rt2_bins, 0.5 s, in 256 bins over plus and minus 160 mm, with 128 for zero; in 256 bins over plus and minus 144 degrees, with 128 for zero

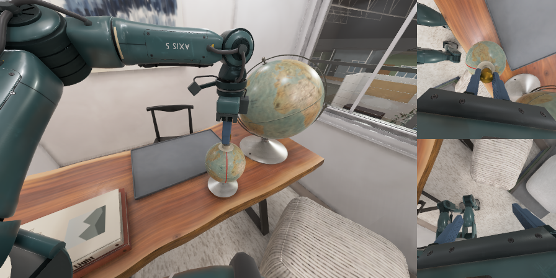R 277 -371 1011, 0 0 -100, 0 -100 0, 110. L 446 37 982, 0 0 -100, 100 0 0, 26. Base. Head 12 35. Camera 115 18 1202, 80 17 -57, 21 -98 0

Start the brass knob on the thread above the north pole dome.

0 128 128 128 128 128 128 0 130 128 132 128 128 128 254 128 128 128 128 128
